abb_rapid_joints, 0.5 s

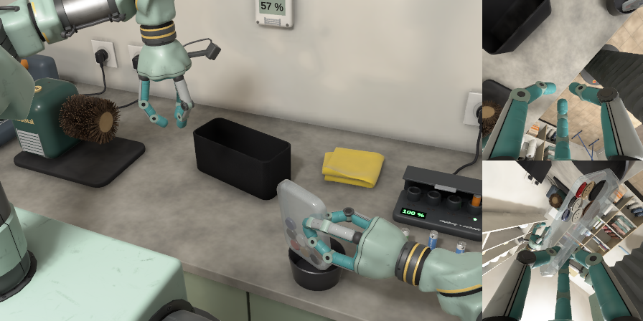R joints 43 62 -57 109 -33 43 -22, 461 -131 170, 19 98 -3, -97 19 -15, 0, tips 0 -9 145, 5 5 146, -5 5 146. L joints 110 31 -95 77 -112 119 -105, 559 180 254, -2 -6 -100, -38 -92 7, 25, tips 0 20 146, 17 -11 146, -17 -11 146. Torso joints 391. Camera -161 -340 725, 74 39 -55, 44 -90 -6
T_ROB_R: MoveAbsJ [43.4,61.7,-57.4,109.4,-33.1,42.7,-21.9], vmax, fine, tool0;
T_ROB_R: g_MoveTo 0.2;
T_ROB_R: Set_thumb [0.0,-9.4,145.3];
T_ROB_R: Set_index [5.1,5.4,146.2];
T_ROB_R: Set_middle [-5.1,5.3,146.2];
T_ROB_L: MoveAbsJ [109.7,30.6,-95.1,77.5,-111.5,119.0,-104.7], vmax, fine, tool0;
T_ROB_L: g_MoveTo 24.6;
T_ROB_L: Set_thumb [0.0,20.4,146.0];
T_ROB_L: Set_index [17.1,-10.7,146.3];
T_ROB_L: Set_middle [-17.4,-10.6,146.2];
Set_torso [390.9];

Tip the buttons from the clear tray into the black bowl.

T_ROB_R: MoveAbsJ [44.3,59.8,-57.8,103.9,-31.7,49.1,-20.8], vmax, fine, tool0;
T_ROB_R: g_MoveTo 31.6;
T_ROB_R: Set_thumb [0.0,15.6,128.2];
T_ROB_R: Set_index [-24.0,-14.5,117.2];
T_ROB_R: Set_middle [24.1,-13.7,117.3];
T_ROB_L: g_MoveTo 50.0;
T_ROB_L: Set_thumb [0.0,33.4,146.0];
T_ROB_L: Set_index [29.1,-16.7,146.3];
T_ROB_L: Set_middle [-28.3,-16.6,146.2];
